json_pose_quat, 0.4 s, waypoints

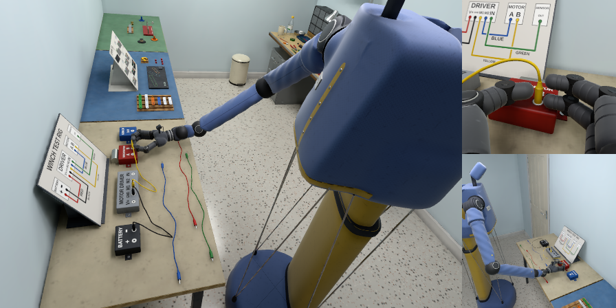R 887 -287 66, 84 53 -7, 53 -85 1, 14, tips 0 -19 159, 15 17 160, -15 17 160. Base. Camera 407 807 1017, -1 -77 -64, -99 -9 13
{"arm": {"position": [0.887, -0.287, 0.066], "rotation": [0.186, -0.701, -0.205, -0.657], "gripper": 0.014, "thumb": [0.000, -0.019, 0.159], "index": [0.015, 0.017, 0.160], "middle": [-0.015, 0.017, 0.160]}, "base": [0.000, 0.000, 0.000]}

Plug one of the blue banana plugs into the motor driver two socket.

{"arm": {"position": [0.876, -0.294, 0.077], "gripper": 0.024, "thumb": [0.000, -0.024, 0.159], "index": [0.015, 0.023, 0.160], "middle": [-0.015, 0.022, 0.160]}}
